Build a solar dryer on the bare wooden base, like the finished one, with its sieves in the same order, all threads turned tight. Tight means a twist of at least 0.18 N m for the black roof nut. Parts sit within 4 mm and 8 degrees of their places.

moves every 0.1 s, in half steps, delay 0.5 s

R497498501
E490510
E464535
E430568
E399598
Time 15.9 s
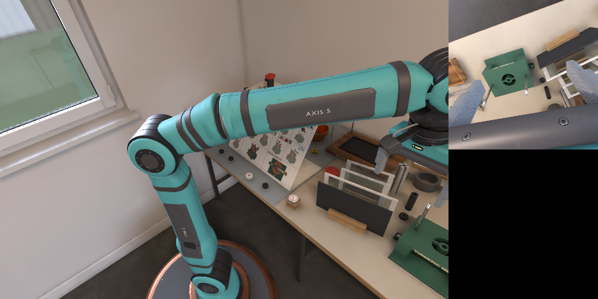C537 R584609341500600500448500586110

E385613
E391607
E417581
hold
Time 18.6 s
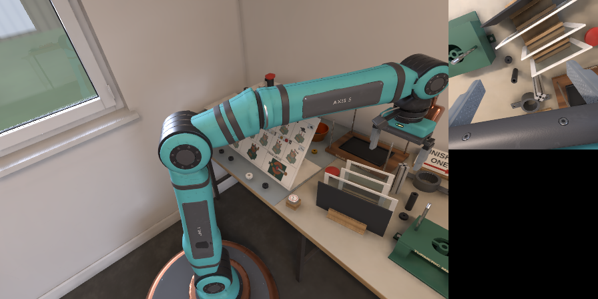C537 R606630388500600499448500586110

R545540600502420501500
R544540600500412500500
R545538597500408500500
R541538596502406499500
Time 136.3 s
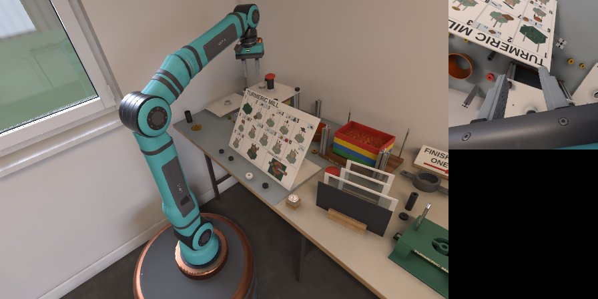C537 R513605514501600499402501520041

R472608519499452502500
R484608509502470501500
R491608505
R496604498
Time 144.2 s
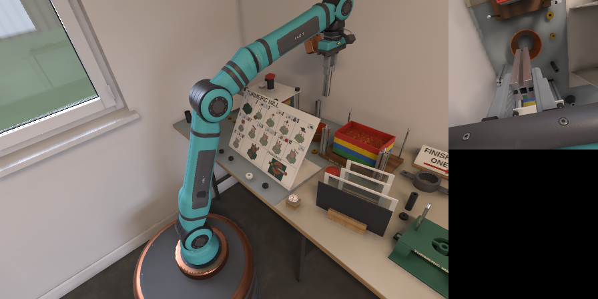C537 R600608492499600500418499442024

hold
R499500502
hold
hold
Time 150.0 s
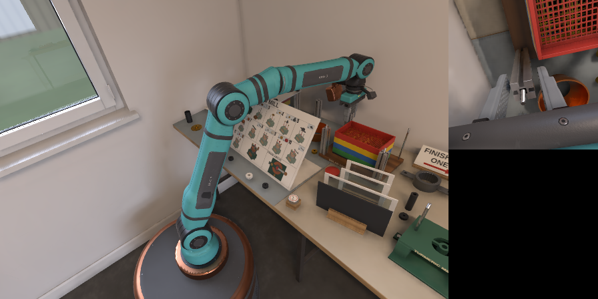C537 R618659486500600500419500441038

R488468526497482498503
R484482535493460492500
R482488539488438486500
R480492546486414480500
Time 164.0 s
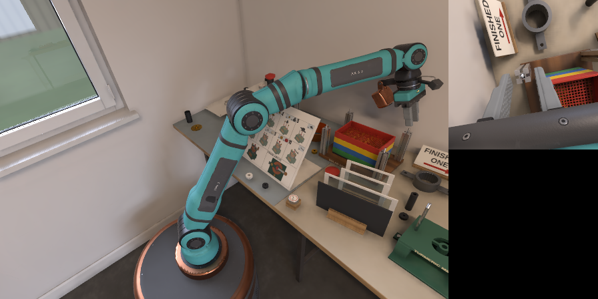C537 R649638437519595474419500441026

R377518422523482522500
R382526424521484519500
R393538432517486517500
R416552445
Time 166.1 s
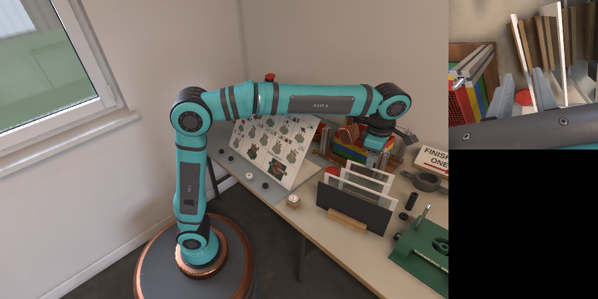C537 R604656406500600500433500426026

hold
R497496503500500500494
hold
R499496501500500500494
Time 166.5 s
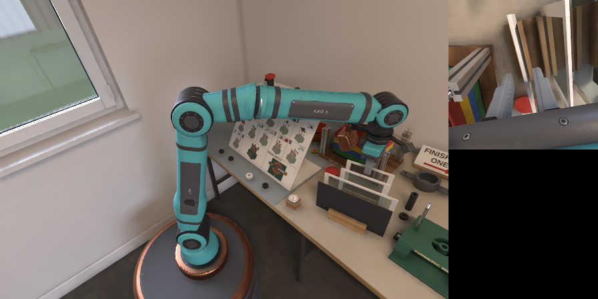C537 R604661405500600500433500426026

hold
R497498500500500500495
hold
R496496501500500500497
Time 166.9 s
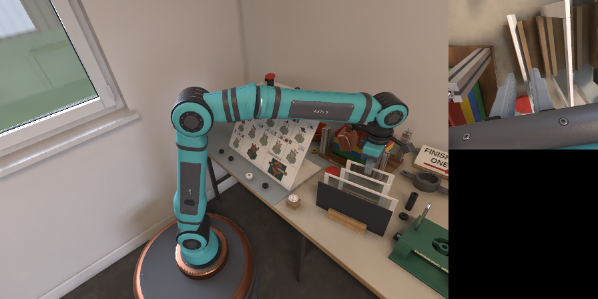C537 R604661406500600500433500426020

R497496500
hold
hold
R499496501500500500497
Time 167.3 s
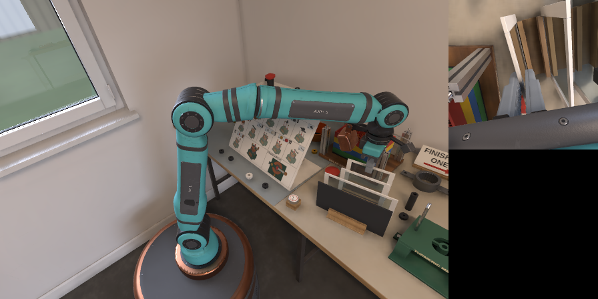C537 R604661405500600500433500426007

hold
hold
R497484500499500499504
R497470500
R496452501
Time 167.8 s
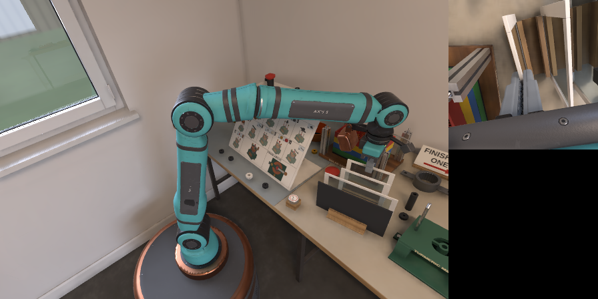C537 R604661405500600500433500426003

R496438501
R496424501
R499412501
R499402501
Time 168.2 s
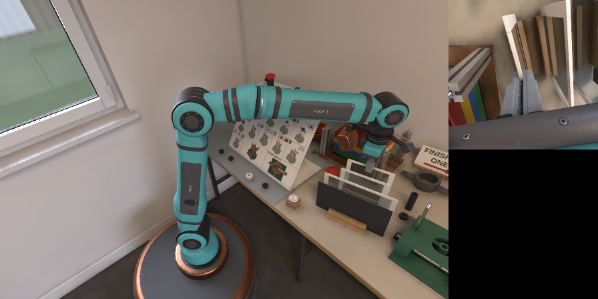C537 R604660405500600500433500426003

R499398501500502500500
R500404503500514500500
R505416506500530500500
R514422512500556500500
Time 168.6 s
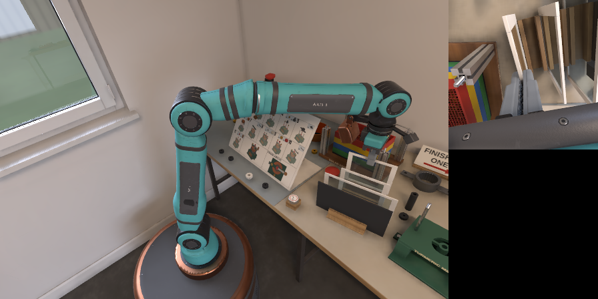C537 R603649405500600500433500426003

R523422519500578500500
R534426528501596498500
R545436537501606498500
R556454543501610498500
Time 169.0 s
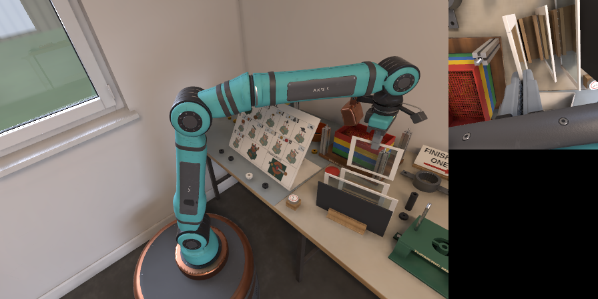C537 R604632406500600500430500429003

R563468548500612500500
R567482550500612500500
R568492551500610500500
R567498551501600498500
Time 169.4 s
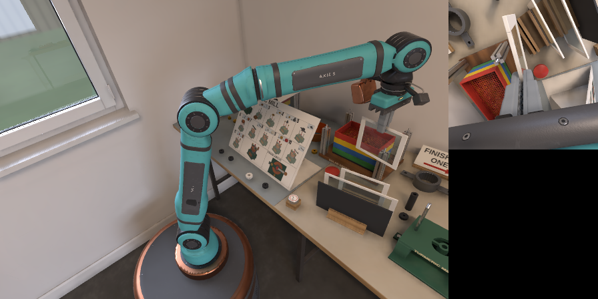C537 R609619409500600500405500469003

R564502549501586497500
R556506541502564499500
R544510533500542500500
R531518525500522500500
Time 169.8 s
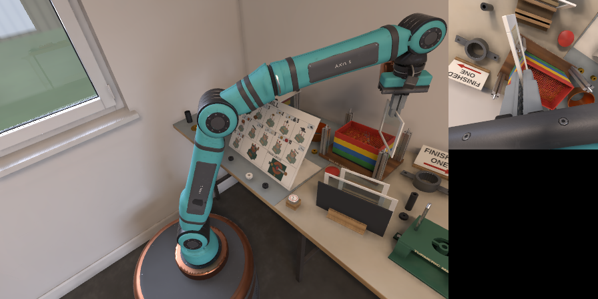C537 R620614417500600500407500536003

R519518518
R508514509
hold
hold
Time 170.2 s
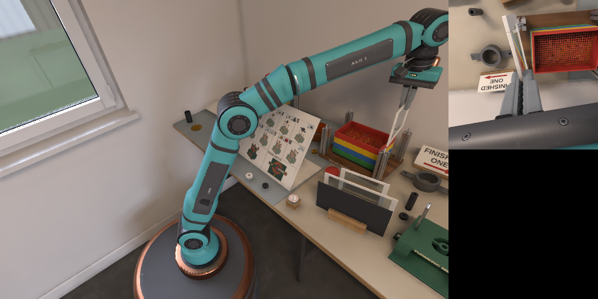C537 R632615425500600501436500577003

hold
hold
R497506500
R498516499
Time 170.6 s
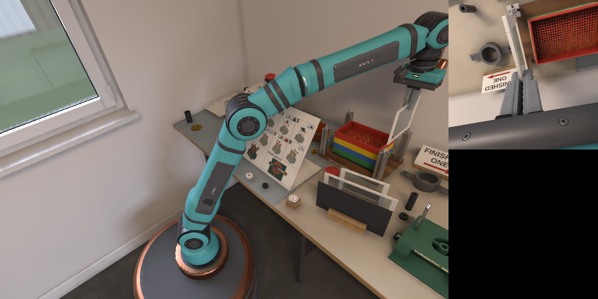C537 R636618428500600500441500581003

R498526499
R498526499
R497522500
R496516502
R496512502
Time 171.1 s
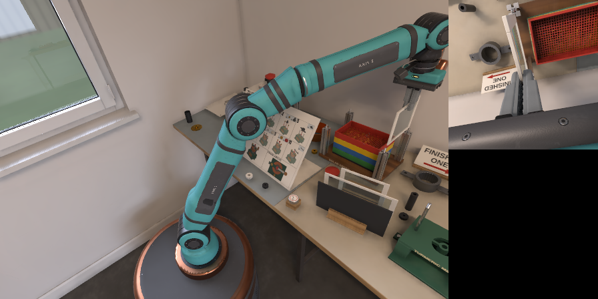C537 R636619428500600500441500580003

R496510502
hold
hold
hold
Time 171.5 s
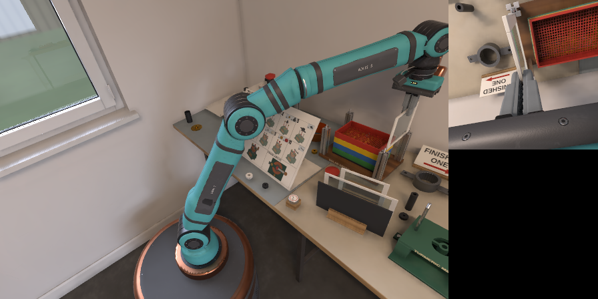C537 R636624428500600500441500580003

R497510500
R497524500
R497542500
R497552500
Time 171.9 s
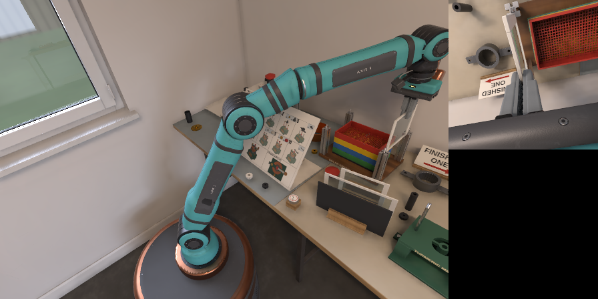C537 R636626428500600500441500580003

R497558500
R497562500
R497562500
R497562500
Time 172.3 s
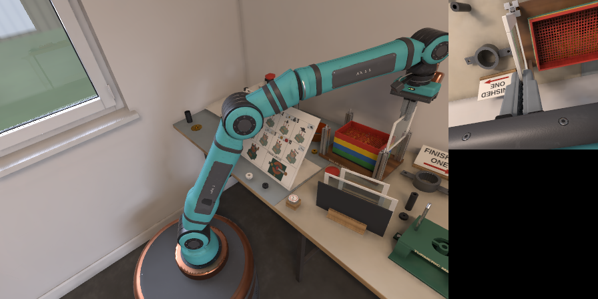C537 R636630428500600500441500580003

R497560500
R496558499
R497552500
R497544500
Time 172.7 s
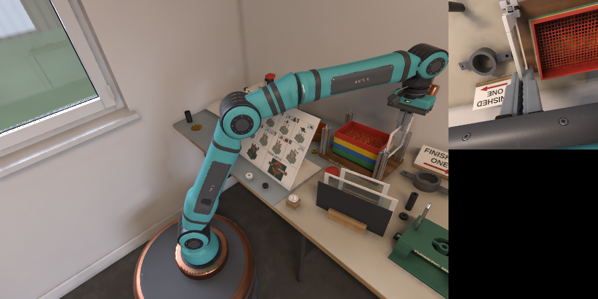C537 R636641428500600500441500580003

R497530500
R497520500
hold
hold
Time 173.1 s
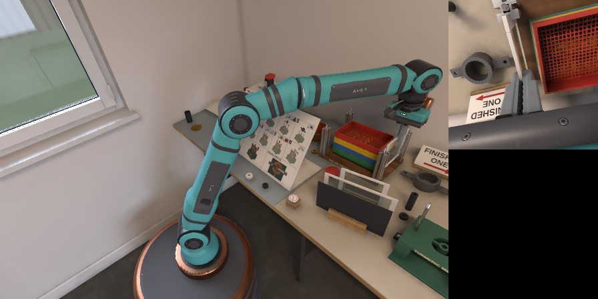C537 R636652428500600500441500580003

hold
R497498500500500500515
hold
hold
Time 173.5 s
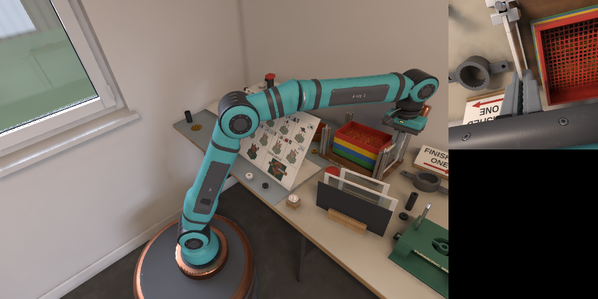C537 R636657428500600500441500580003

hold
hold
hold
R497484500
R497468500
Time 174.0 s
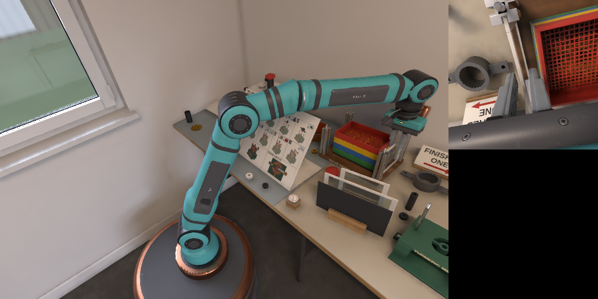C537 R636658428500600500441500580018

R497444500
R497430500
R494428498
R486438492500500500508
R466454475
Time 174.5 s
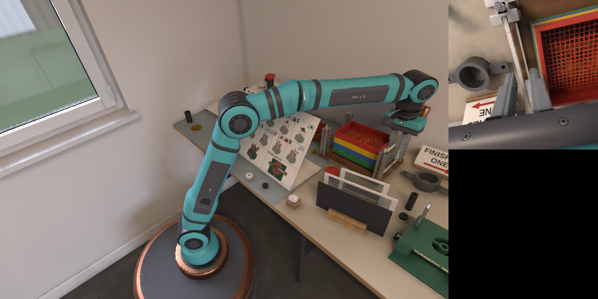C537 R636657428500600500441500580018

R443466456
R417484431
R401494419
R400504416
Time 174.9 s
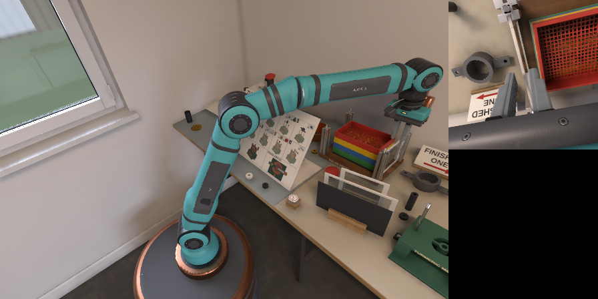C537 R635646428500600500441500580018

R410506426500504500500
R428508442500518500500
R443506453498538499500
R448504459497564501500
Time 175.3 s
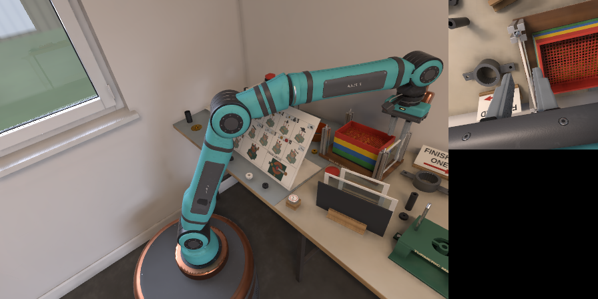C537 R625641419500600501441500580026

R448504459499586502500
R447504457500602500500
R447506456500608500500
R445506456500608500500
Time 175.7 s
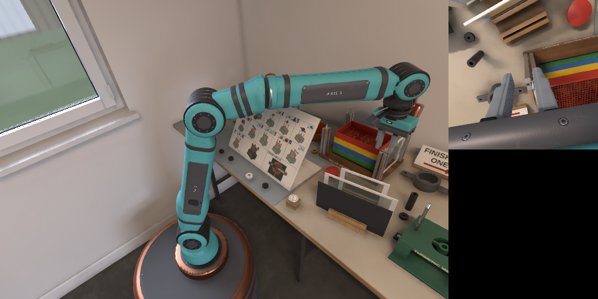C537 R611642407501600501445499584026

R447508458500606502500
R449510461500592500500
R454512464498574501500
R459512468498548501500
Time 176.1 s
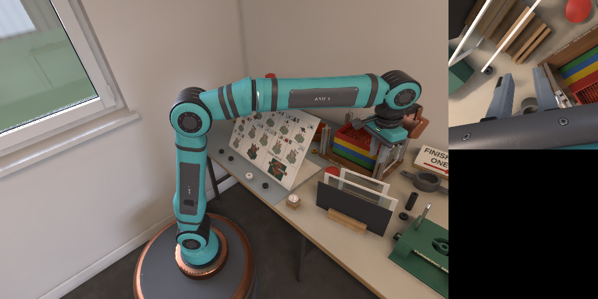C537 R602644399500600500495500600026

R465516471498526501500
R472518479500510500500
R478520484
R488514492
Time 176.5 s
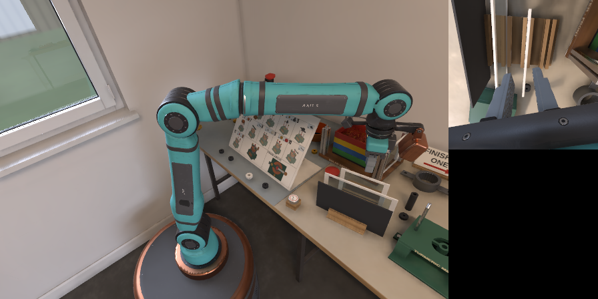C537 R593646392500600501554499584026

hold
hold
hold
R498508504
